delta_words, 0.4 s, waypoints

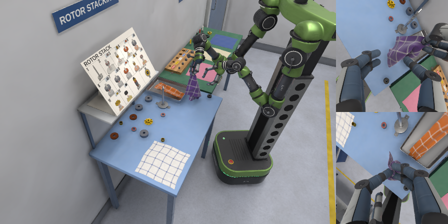R 196 893 1296, -25 92 -29, -25 23 94, 0, tips 0 -6 142, 12 7 145, -12 7 144. L 287 904 1244, -61 79 -6, -48 -30 83, 50, tips 0 34 146, 12 -33 147, -12 -33 147. Base. Camera 1153, 2 70 71, 100 -2 0

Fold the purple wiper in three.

R left 4 up 8 near 5 cw 1 tipleft 5t500518490i500485493m500485493 L right 19 down 1 near 14 tipaway 3 cw 10 tipleft 1 open 1t500501500i500499500m500499500 B500500500
